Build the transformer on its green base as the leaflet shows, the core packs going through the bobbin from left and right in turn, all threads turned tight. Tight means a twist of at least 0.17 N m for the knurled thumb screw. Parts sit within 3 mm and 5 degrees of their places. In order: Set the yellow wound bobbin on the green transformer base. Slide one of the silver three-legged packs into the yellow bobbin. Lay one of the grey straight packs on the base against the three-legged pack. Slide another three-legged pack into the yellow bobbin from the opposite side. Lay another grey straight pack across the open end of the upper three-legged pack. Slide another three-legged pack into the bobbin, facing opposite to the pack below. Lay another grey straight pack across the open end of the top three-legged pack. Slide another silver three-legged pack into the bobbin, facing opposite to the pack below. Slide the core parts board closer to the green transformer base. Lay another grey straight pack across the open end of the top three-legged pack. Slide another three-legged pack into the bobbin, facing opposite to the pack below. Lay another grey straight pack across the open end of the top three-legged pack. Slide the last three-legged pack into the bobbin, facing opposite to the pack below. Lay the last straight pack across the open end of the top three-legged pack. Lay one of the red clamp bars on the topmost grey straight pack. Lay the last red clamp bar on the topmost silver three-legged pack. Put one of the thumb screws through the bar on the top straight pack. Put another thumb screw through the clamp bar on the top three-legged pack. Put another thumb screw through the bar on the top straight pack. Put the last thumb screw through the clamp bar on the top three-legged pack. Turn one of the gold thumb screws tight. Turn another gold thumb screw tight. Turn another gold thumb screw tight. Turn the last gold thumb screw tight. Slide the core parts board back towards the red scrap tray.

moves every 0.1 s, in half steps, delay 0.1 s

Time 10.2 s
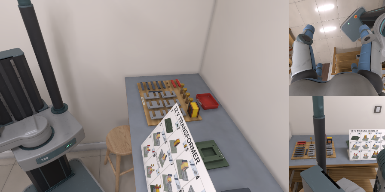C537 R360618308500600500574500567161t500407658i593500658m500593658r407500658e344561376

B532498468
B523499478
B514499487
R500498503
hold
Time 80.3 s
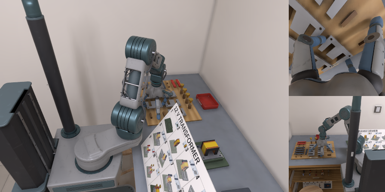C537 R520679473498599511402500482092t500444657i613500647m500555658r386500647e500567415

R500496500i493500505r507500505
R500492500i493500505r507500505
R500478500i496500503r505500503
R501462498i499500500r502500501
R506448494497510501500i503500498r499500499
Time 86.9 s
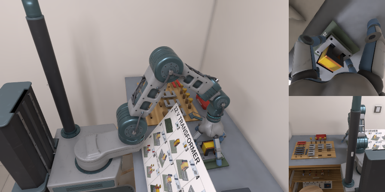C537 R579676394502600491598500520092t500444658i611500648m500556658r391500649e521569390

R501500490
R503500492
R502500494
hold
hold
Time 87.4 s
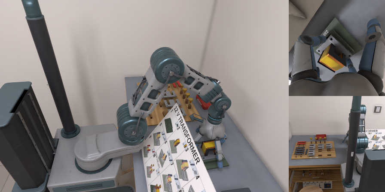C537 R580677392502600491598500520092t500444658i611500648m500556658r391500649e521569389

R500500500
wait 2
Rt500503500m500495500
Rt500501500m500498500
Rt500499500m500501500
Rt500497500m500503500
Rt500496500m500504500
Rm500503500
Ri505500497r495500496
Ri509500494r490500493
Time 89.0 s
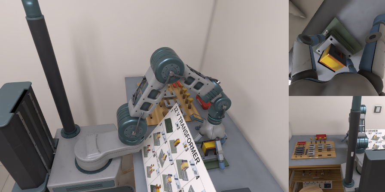C537 R580677392502600491598500519101t500440658i622500640m500560658r378500640e521569389

R498466499r499500499
R498452499
R496446505
R493448514502504501500
R480458538502512501500
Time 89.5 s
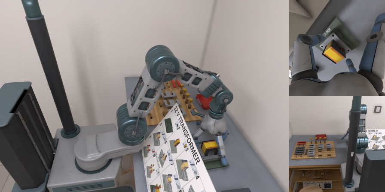C537 R580667392502600491598500519101t500440658i624500638m500560658r376500638e516566388

R467468563503522499500
R457478586501528498500
R447482600501534498500
R445486608503536497500
R444488610505536498500
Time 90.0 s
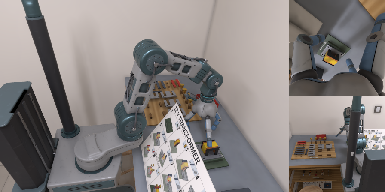C537 R570659410502600492600498499101t500440658i624500638m500560658r376500638e507564395

R442492609504536499500
R444494610503536499500
R444496610503536497500e466502554
R445496608505536498500
R443498607505536498500
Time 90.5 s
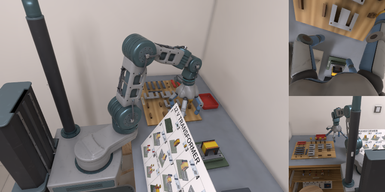C537 R556657439502600494594496466101t500440658i624500638m500560658r376500638e497564408

R443500607504536499500
R444500610504536499500
R444502610504536499500
R444504610503536497500
R442506609503536497500
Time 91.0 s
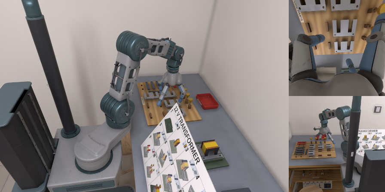C537 R540657468502600496577496437101t500440658i624500638m500560658r376500638e491566422

R442506609504536499500
R445508608506536500500
R445510608505536498500
R445514608505536498500
R445516608504534499500
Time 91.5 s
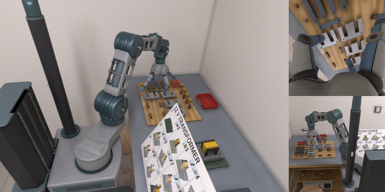C537 R525659496503600498552497415101t500440658i624500638m500560658r376500638e486572439

R449518603504534499500
R453522590504530499500
R461524575504524499500
R472524556504518499500
R481524540504514499500
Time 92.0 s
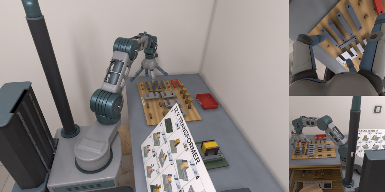C537 R512664522503600500526499403101t500440658i624500638m500560658r376500638e482585457

R490520522
R494514511502502501500
R499508504
R499504502500500500500
hold
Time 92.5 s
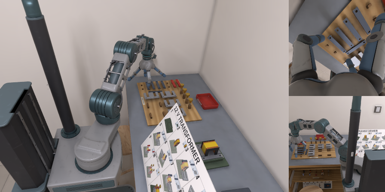C537 R509669528503600501519500402101t500440658i624500638m500560658r376500638e481590461

hold
hold
R503512499500502500500
R504524499
R506534500501502498500
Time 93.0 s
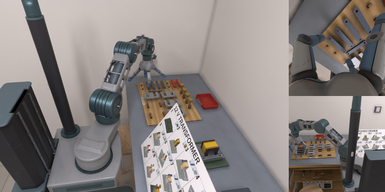C537 R509671528503600501518500402101t500440658i624500638m500560658r376500638e481590461

R507538498501502498500
R503534499500502500500
R502526501
R502516501
R501510498
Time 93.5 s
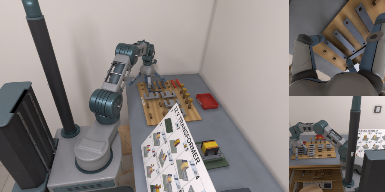C537 R510679528503600501517500401101t500440658i624500638m500560658r376500638e482593463

hold
hold
R500504500
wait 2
R500502500t500505500m500495500
R500500500
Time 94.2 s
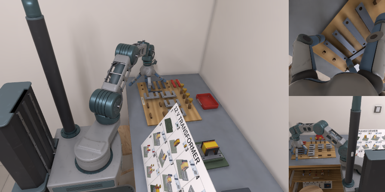C537 R510680528504600500517500401100t500440658i624500638m500559657r376500638e482594463

hold
Rt500505499m500495500
Rt500502499m500496500
R500500500t500502500i497500502m500495500r503500502
R500494500t500502500i496500504m500494500r504500504
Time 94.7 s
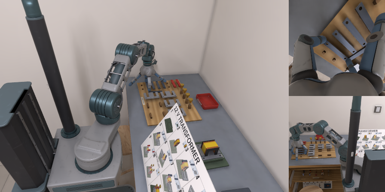C537 R510679528504600500517500401093t500445657i624500638m500557657r376500638e482593463

R500486500i495500504r505500504
R501468498i493500505r507500505
R504452495501502498500t500503500i495500504r505500504
R510444478500508500500i494500504r506500504
R520444456500514500500
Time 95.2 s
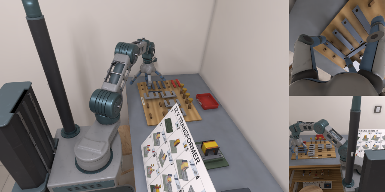C537 R511672527504600501516500401093t500445658i616500645m500556658r384500645e482589460

R537448426500522500500
R547454404499528502500
R552462391499532502500
R555470386499532502500
R554474383499534502500
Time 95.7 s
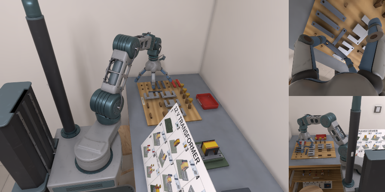C537 R520661508504600501496501400093t500445658i612500647m500556658r388500647e484576447

R557478382497534501500e502466435
R557482382497534501500e500474441
R556484384497534501500
R556486384497536501500
R557488382500536500500
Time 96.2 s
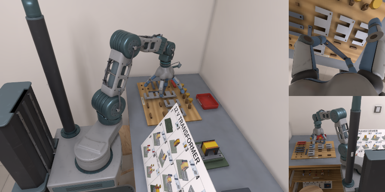C537 R535655477503600500465501406093t500445658i612500647m500556658r388500647e485567429

R556492384500534500500
R557492382497534501500
R557494382497534501500
R556494384497536501500
R556496384498536499500
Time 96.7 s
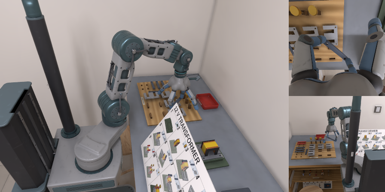C537 R550653446502600499438500422093t500445658i612500647m500556658r388500647e488564415

R556498384498534499500
R555500382500534500500
R557500382500534500500
R557504382498534499500
R555506386498534499500
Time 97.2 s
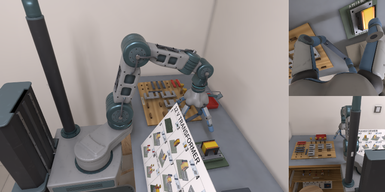C537 R565653415501600498416500446093t500445658i612500647m500556658r388500647e496564405

R555510388498534499500
R554512390498534499500
R545518403498528499500
R536522422499522497500
R524534449499516497500
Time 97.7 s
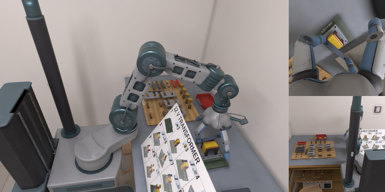C537 R578656386500600497404499473093t500445658i612500647m500556658r388500647e510567395

R514544473500510500500
R506552489
R501550498
R499538502
R499524502
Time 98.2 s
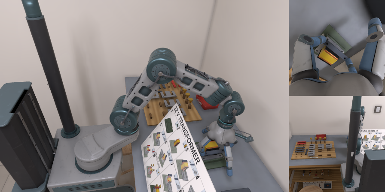C537 R582668378500600497402499481093t500445658i612500647m500556658r388500647e518570391

R500512500
R500506500
hold
hold
hold
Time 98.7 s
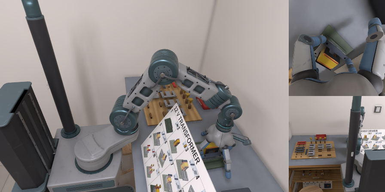C537 R582671379500600497402500481093t500445658i612500647m500556658r388500647e519571391

R501504503496500499500
R502512505495500496500
R502516507495500496500
R501518504496500499500
R501514504
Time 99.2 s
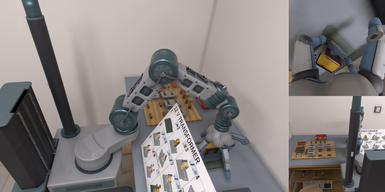C537 R583674380502600494402501481093t500445658i612500647m500556658r388500647e520572392

R501510504498500499500
hold
hold
hold
R500500500t500502500m500498500
